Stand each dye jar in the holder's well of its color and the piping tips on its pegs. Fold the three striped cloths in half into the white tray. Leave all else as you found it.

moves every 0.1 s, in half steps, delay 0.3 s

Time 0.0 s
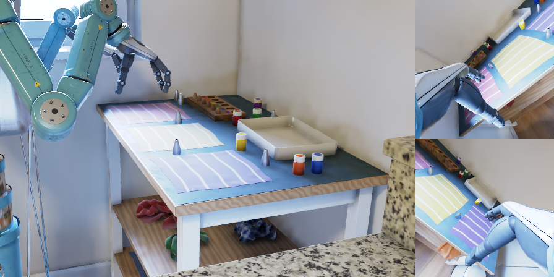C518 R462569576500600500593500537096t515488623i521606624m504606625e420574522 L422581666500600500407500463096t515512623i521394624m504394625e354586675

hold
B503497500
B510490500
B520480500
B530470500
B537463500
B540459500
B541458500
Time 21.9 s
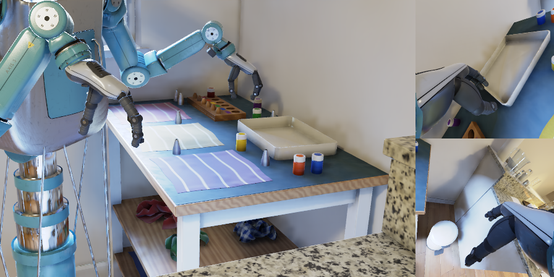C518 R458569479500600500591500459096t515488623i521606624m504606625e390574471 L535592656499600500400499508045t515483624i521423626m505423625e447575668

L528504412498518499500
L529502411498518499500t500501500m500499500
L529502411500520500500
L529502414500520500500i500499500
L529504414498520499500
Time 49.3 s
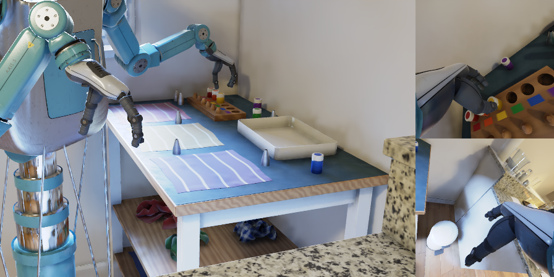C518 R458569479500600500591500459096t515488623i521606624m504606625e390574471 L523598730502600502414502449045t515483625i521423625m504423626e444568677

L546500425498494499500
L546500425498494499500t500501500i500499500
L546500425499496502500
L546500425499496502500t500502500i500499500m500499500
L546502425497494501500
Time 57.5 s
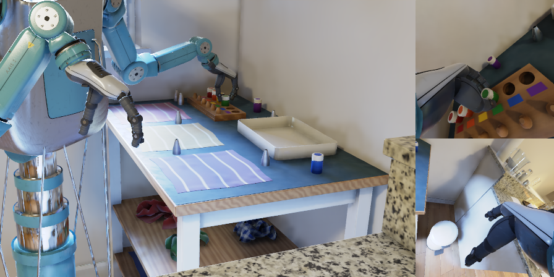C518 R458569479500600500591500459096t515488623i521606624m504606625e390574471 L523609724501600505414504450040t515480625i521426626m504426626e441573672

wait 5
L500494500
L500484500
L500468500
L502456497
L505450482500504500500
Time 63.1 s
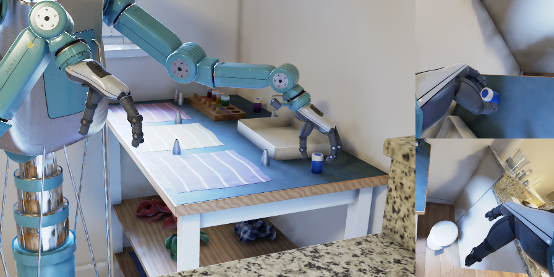C518 R458569479500600500591500459096t515488623i521606624m504606625e390574471 L576611571500600500406500534047t515484625i521422626m504423626e489559612

L504500501t500497500i500502500m500502500
L508500503t500495499i500503499m500503499
Lt500497500i500503500
Lt500495500i500505500m500506500
Lt500496500m500505500
Lt500495500i500505500m500505500
Lt500495500i500505500m500505500
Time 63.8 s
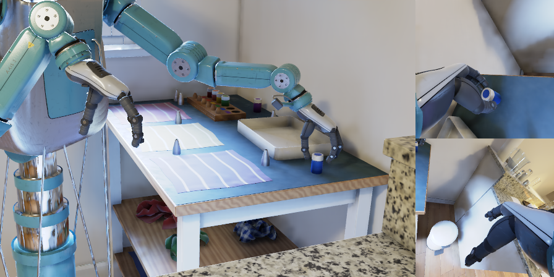C518 R458569479500600500591500459096t515488623i521606624m504606625e390574471 L577611572500600500406500534039t515480625i521426625m504426625e490558612

Lt500495500i500505500m500505500
Lt500495500i500505500m500505500
Lt500500499i500503500m500505500
Lt500498500i500501500m500501500
Lt500493498i500503499m500501499
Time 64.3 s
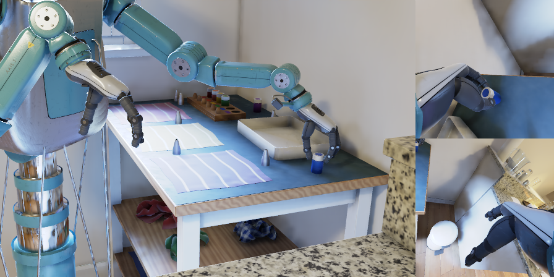C518 R458569479500600500591500459096t515488623i521606624m504606625e390574471 L577611572500600500406500534025t515474625i521433626m504434625e490558612

Lt501488498i500505499m500501499
Lt501487497i500507498m500503499
hold
Li499508497m500504498
Li499508498
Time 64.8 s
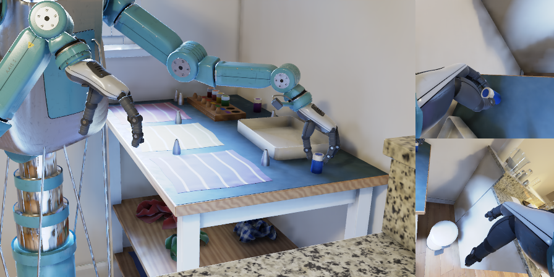C518 R458569479500600500591500459096t515488623i521606624m504606625e390574471 L577611572500600500406500534023t515473624i522434626m504435625e490558612

hold
hold
L501492498
L500484500
L500470500
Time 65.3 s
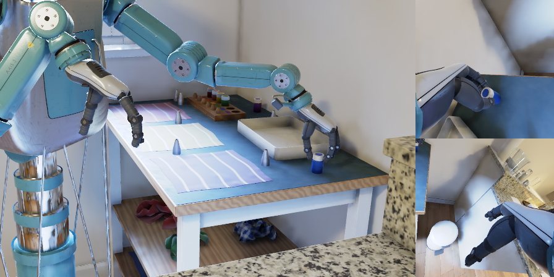C518 R458569479500600500591500459096t515488623i521606624m504606625e390574471 L577611572500600500406500534023t515473624i521434625m504435625e490558612

L500460500
L500446500
L499438504
L492440523500496500500
L485450543500492500500
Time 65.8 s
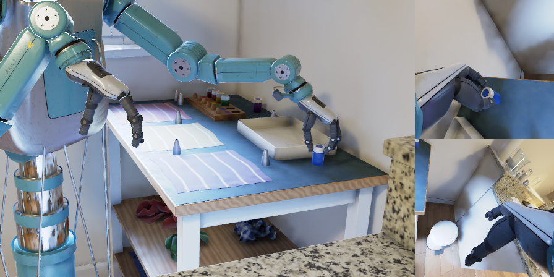C518 R458569479500600500591500459096t515488623i521606624m504606625e390574471 L577602572500600500406500534023t515473624i521434625m504435625e490557613

L477472566500488500500
L474490579500486500500
L469500585502486501500
L468500587501486503500
L468500587499486502500
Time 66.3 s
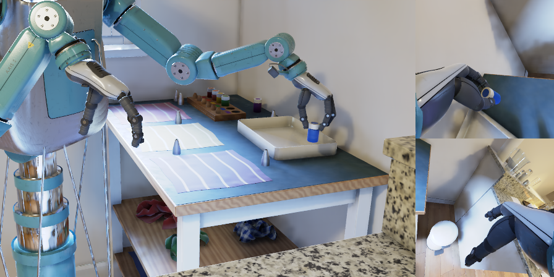C518 R458569479500600500591500459096t515488623i521606624m504606625e390574471 L573592584501600500404501527023t515473624i521434625m504435625e487563622

L471502586500486500500
L471502586502484501500
L469500585502484501500
L469500585502486501500
L469500585500486500500
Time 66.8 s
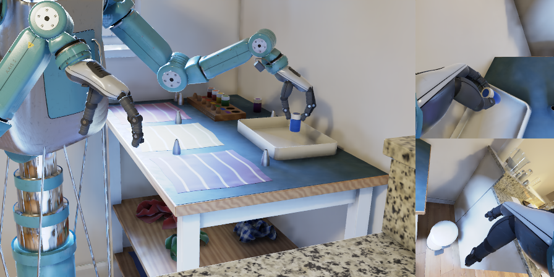C518 R458569479500600500591500459096t515488623i521606624m504606625e390574471 L565592607500600500401500514023t515473624i521434625m504435625e479571637

L469500585499486502500
L471500586501486503500
L471500586502484501500
L469500585500484500500
L469500585500486500500
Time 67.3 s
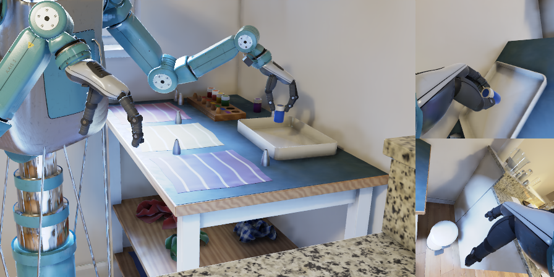C518 R458569479500600500591500459096t515488623i521606624m504606625e390574471 L557592630500600500400500501023t515473624i521434625m504435625e470574650

L469500585502486501500
L471500586502484501500
L469500585500484500500
L469500585500486500500
L469500585502486501500
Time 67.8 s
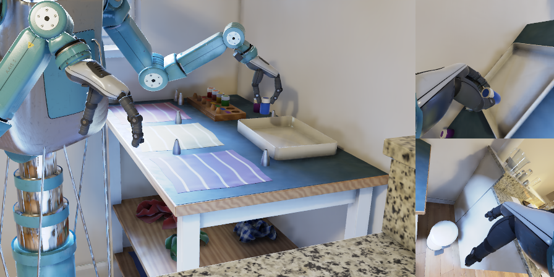C518 R458569479500600500591500459096t515488623i521606624m504606625e390574471 L549592652500600500401500487023t515473624i521434625m504435625e460574660

L471500586502486501500
L471502586500484500500
L469500585500484500500
L469500585502484501500
L469500585502486501500
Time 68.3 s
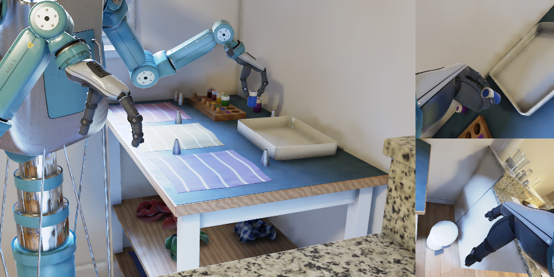C518 R458569479500600500591500459096t515488623i521606624m504606625e390574471 L541592675500600500404500474023t515473624i521434625m504435625e452574667

L469500585500486500500
L471500586500486500500
L469502585502486501500
L471506579502486501500
L475512570500486500500
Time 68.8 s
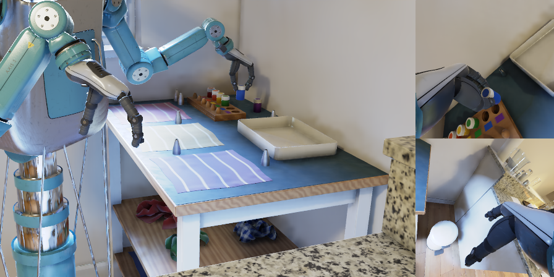C518 R458569479500600500591500459096t515488623i521606624m504606625e390574471 L533592698500600499408500461023t515473624i521434625m504435625e446572672

L485524548
L490538525502496501500
L496542509
L499536502
L501528498
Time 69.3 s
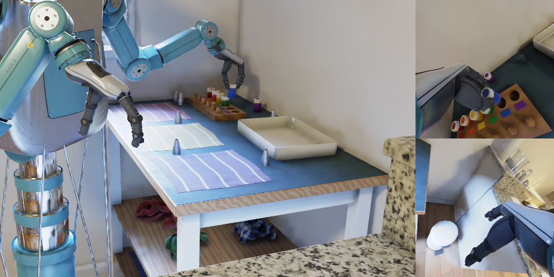C518 R458569479500600500591500459096t515488623i521606624m504606625e390574471 L527597713500600499412499453023t515473624i521434625m504435625e443571674

L501518498
L500508500
hold
hold
L500500500
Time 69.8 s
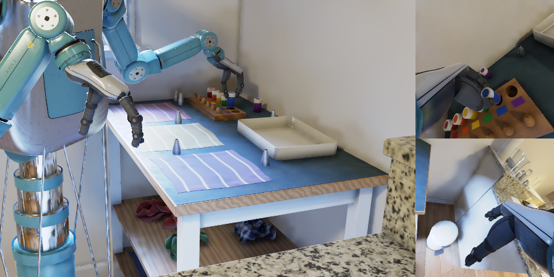C518 R458569479500600500591500459096t515488623i521606624m504606625e390574471 L527604713499600500412499453023t515473624i521434625m504435625e443572673

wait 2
L500502500501500496500
L497506501502500494500
L497508501503500495500
L497510501502500497500t500489497m501503500
L500510500
L500512500
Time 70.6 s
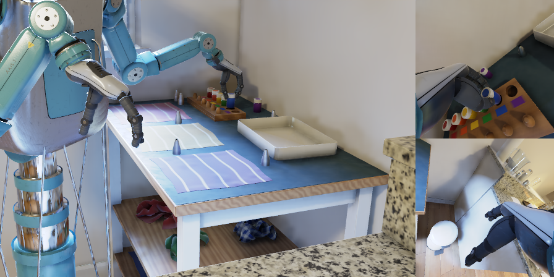C518 R458569479500600500591500459096t515488623i521606624m504606625e390574471 L527605713502600501412503453023t515473624i521434625m504435625e441573672

L500514500
L500514500
L500512500
L500508500
L500504500
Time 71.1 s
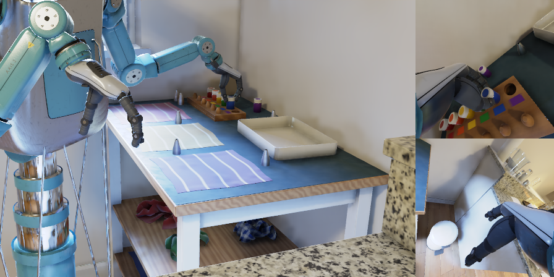C518 R458569479500600500591500459096t515488623i521606624m504606625e390574471 L527608714503600501412504453023t515473624i521434626m505435626e441574671

L500502500501500498500
hold
hold
Lt501492498i499506498m500503499
Lt500497500i500502500m500501500
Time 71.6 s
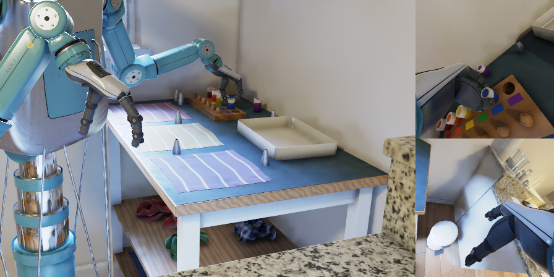C518 R458569479500600500591500459096t515488623i521606624m504606625e390574471 L527609713504600502412504453023t515473624i521434626m505435626e440575670

Lt500501500i500499500m500499500
Lt500501500i500499500m500498500
Lt500502500i500498500m500498500
Lt500502500i500497500m500497500
Lt500505500i500494500m500494500
Lt500508500i500492500m500491500
Lt501506500
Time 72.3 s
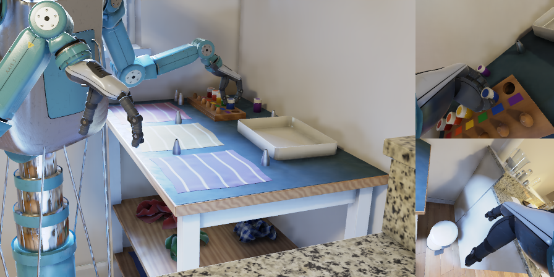C518 R458569479500600500591500459096t515488623i521606624m504606625e390574471 L527609713504600502412504453027t514475625i521432626m504433626e440575670

hold
hold
hold
hold
hold
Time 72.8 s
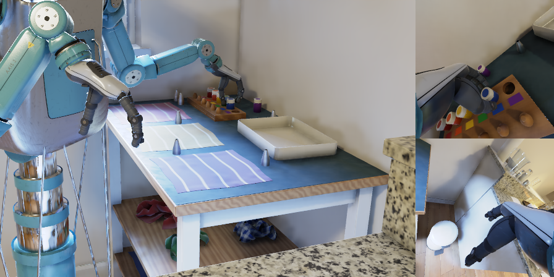C518 R458569479500600500591500459096t515488623i521606624m504606625e390574471 L527609713504600502412504453044t515482625i521424626m504423626e440575670

L500494500
L500484500
L502470501
L506462502500496500500
L517464507501486498500
L531472511503476495500t500501500
L540486515504470493500
L542496516504468493500
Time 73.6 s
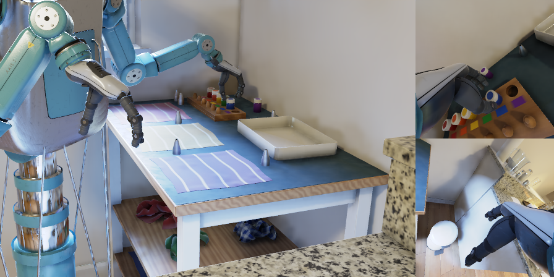C518 R458569479500600500591500459096t515488623i521606624m504606625e390574471 L528603714504600502413505451044t515482625i521424626m504423626e442573671

L542500516506468494500
L542500516507468493500i500499500
L544500517509468494500
L545500516508470496500
L543500515508470496500
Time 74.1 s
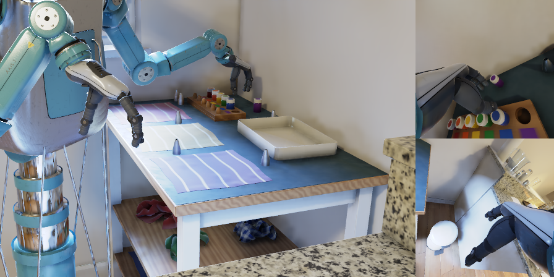C518 R458569479500600500591500459096t515488623i521606624m504606625e390574471 L538600718508599508430511429045t515483625i521424626m504423626e454572668

L539502514508472496500
L534512513508476496500
L529524510505482496500
L518534505
L509534504
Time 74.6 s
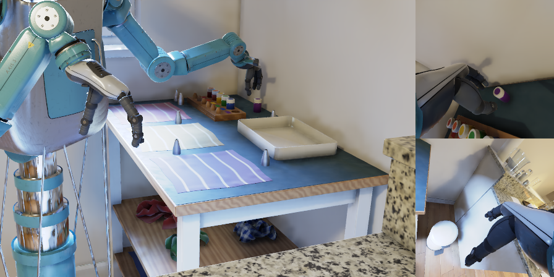C518 R458569479500600500591500459096t515488623i521606624m504606625e390574471 L548600722509598516450518415045t515483625i521423626m504423626e466569664

L503532502500500500500
L502526501
L501520498
L501516498
hold
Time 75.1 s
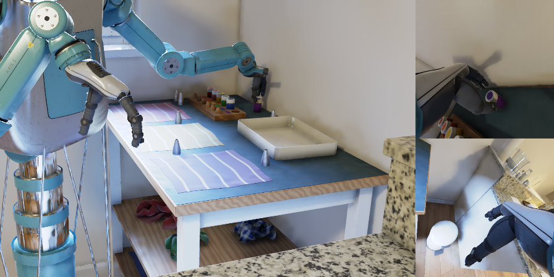C518 R458569479500600500591500459096t515488623i521606624m504606625e390574471 L553609724509598518458521412045t515483625i521423626m504423626e472566662

hold
hold
hold
hold
Lt500494500i500506500m500506500
hold
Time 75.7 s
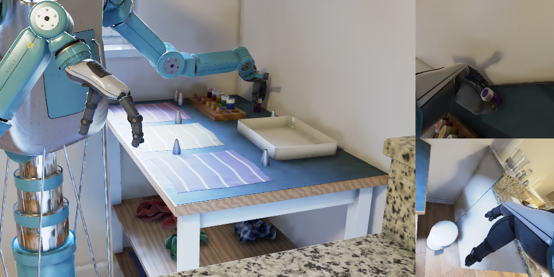C518 R458569479500600500591500459096t515488623i521606624m504606625e390574471 L553611724509598518458521412045t515483625i521423626m504423626e472566662

Li500506500m500506500
Lt500495500i500506500m500506500
Lt500495500i500506500m500506500
Lt500495500i500506500m500507500
Lt500498500i500507500m500507500
Li500502499m500502499
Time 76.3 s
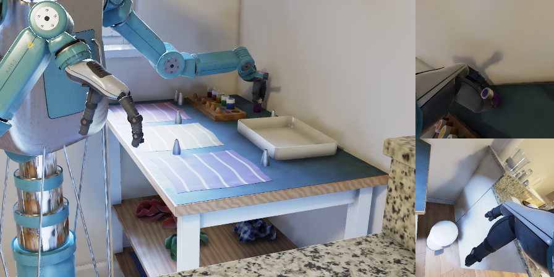C518 R458569479500600500591500459096t515488623i521606624m504606625e390574471 L553611724509598518458521412028t515475625i521432626m505433626e472566662

Lt500493498i500503498m500502498
Lt501488497i499504498m500502498
Lt501486496i499506498m500504498
Lt501488497
Li500507498
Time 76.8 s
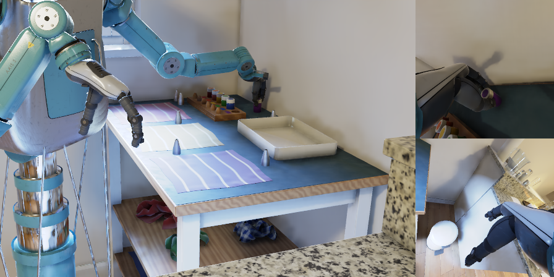C518 R458569479500600500591500459096t515488623i521606624m504606625e390574471 L553611724509598518458520412024t515474625i521435625m504435626e472566662

Lt500489498
hold
hold
hold
hold
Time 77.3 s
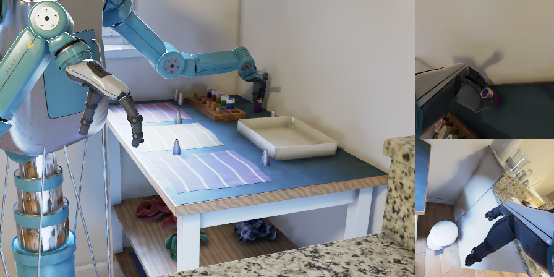C518 R458569479500600500591500459096t515488623i521606624m504606625e390574471 L553611724509598518458521412024t516474625i521435625m504435625e472566662

L497494501
L497486501
L497474498
L495464497
L491456492500504500500
L483454486500510500500
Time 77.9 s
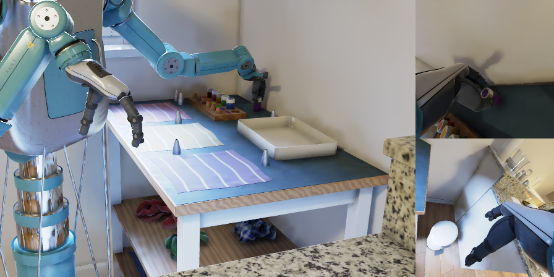C518 R458569479500600500591500459096t515488623i521606624m504606625e390574471 L553609724509598518458521412024t515474625i521435625m504435625e471566662

L472466474500518500500
L461480464500526500500
L457492459499532502500
L457496459499534502500
L459500458500534500500
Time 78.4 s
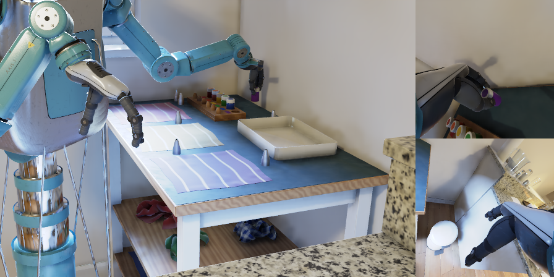C518 R458569479500600500591500459096t515488623i521606624m504606625e390574471 L548599720511598518449521416024t515474625i521435625m504435625e462572663

L459502458500534500500
L460502459500532500500
L464504464499528502500
L471516471499522502500
L480526479498516499500
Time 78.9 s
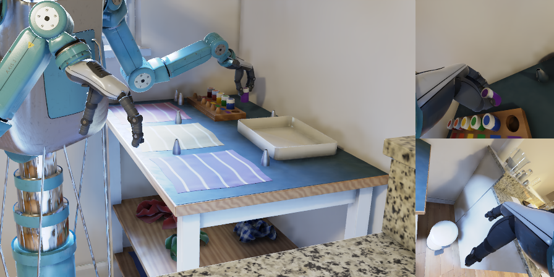C518 R458569479500600500591500459096t515488623i521606624m504606625e390574471 L537598708516598514427521436024t515474625i521436625m504435625e444578664

L488526489498510499500
L495518497
L500510500
hold
hold
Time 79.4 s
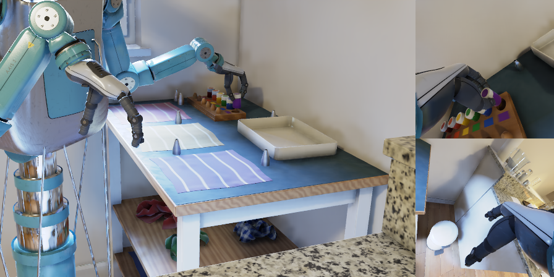C518 R458569479500600500591500459096t515488623i521606624m504606625e390574471 L531603703518598511417521448024t515474625i521436625m504435625e436580664

L500500500
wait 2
L501502498499500504500
L501506498500500507500
L501508498501500506500
L498508499501500506500
L498510499
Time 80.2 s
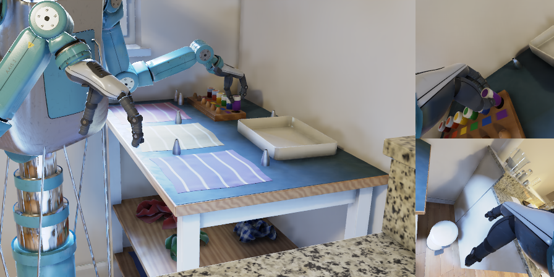C518 R458569479500600500591500459096t515488623i521606624m504606625e390574471 L532604702516598511417519448024t515474625i521436625m504435625e437579664

L500512500
L500514500
L500512500
L500510500
L500508500
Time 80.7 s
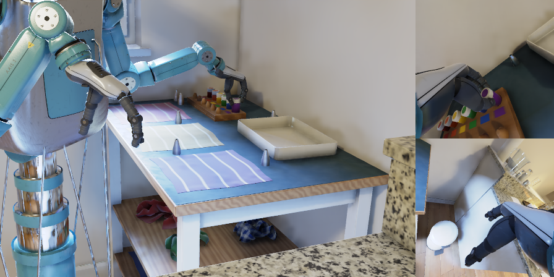C518 R458569479500600500591500459096t515488623i521606624m504606625e390574471 L531607702513599511416517448024t515474625i521436625m504435625e437579663

L500506500
hold
hold
hold
Lt500494499i500503500m500502500
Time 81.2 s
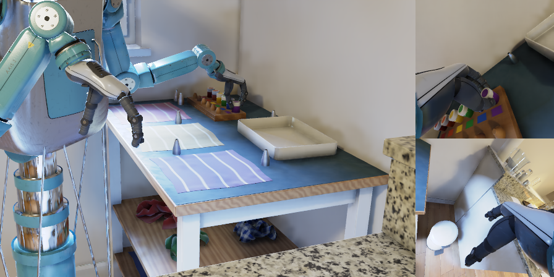C518 R458569479500600500591500459096t515488623i521606624m504606625e390574471 L531609702513599511416517448023t515474625i521436625m504435625e437580663

Lt499500500i500501500m500501500
Lt500501500i500499500m500499500
Lt500502500i500498500m500498500
Lt500502500i500497500m500497500
Lt500502500i500497500m500497500
Lt500506500i500492500m500492500
hold
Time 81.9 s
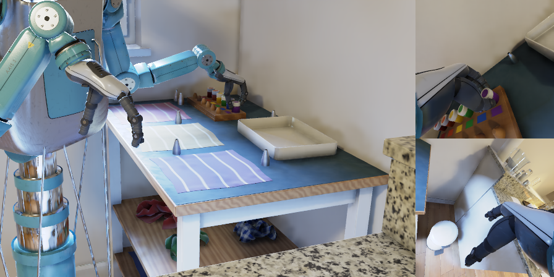C518 R458569479500600500591500459096t515488623i521606624m504606625e390574471 L531609702513599511416517448028t515476625i522434625m504433626e437580663

hold
Lm500498499
hold
hold
hold
Lt500500499
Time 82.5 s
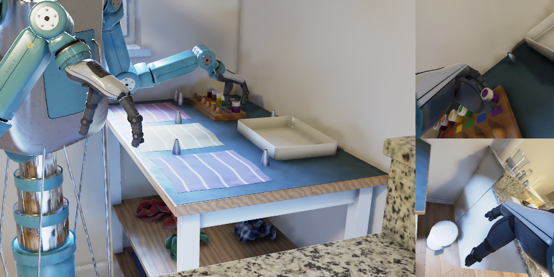C518 R458569479500600500591500459096t515488623i521606624m504606625e390574471 L531609702513599511416517448042t515482624i522425625m504425625e437580663

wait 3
L500494500
L500486500
L500472500
L498462503
L486456514501498503500
L471460526502496504500
L453474541502494504500
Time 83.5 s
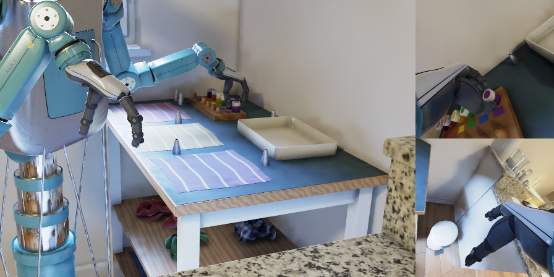C518 R458569479500600500591500459096t515488623i521606624m504606625e390574471 L531605702513599511417517448042t515482624i522425625m504425625e437579664

L440492554504492505500e459488521
L435502560504492505500
L435502560503492507500
L434502559503490507500
L434502559503490507500
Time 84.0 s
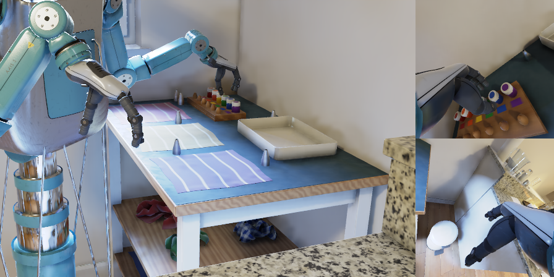C518 R458569479500600500591500459096t515488623i521606624m504606625e390574471 L520599712509599514419515444042t515482624i522425625m504425625e430576669

L434502559503492507500
L434502562503492507500
L435502560504492505500
L437502559504492505500
L441504559503492507500
